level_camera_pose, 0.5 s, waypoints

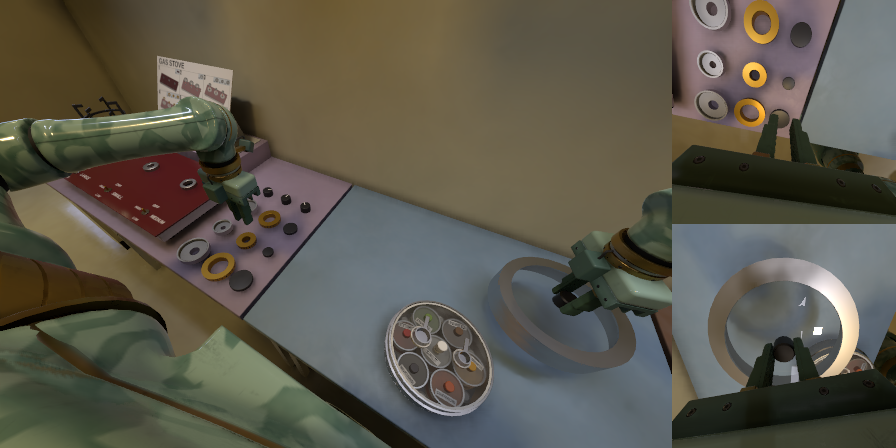R 408 385 175, 0 100 0, -26 0 -97, 27. L -214 373 369, -1 100 -1, 87 1 -49, 18. Base. Camera 552, 0 73 68, 100 0 0
R602596294500600500474500403027 L446593342499600499587501451018 B500500500

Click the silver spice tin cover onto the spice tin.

R552598281500600500474500403017
